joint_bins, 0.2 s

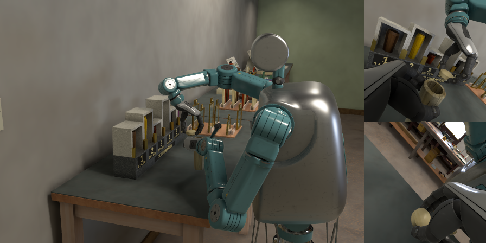R joints 115 31 -109 79 127 -111 -142, 469 -229 157, 1 0 -100, -99 -15 -1, 36, tips 15 21 124, 21 72 125, 4 72 125. L joints 29 8 -54 123 6 -54 91, 410 -146 126, -1 -93 -37, -100 1 0, 39, tips 15 -18 124, 21 -72 126, 4 -73 126. Torso joints 237. Base. Camera -9 1319 612, 31 -92 -25, -95 -32 1

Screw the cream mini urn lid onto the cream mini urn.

137 115 121 130 128 126 108 58 128 128 128 128 128 128 128 128 128 140 114 127 94 131 144 126 66 128 128 128 128 128 128 128 128 128 130 128 128 128
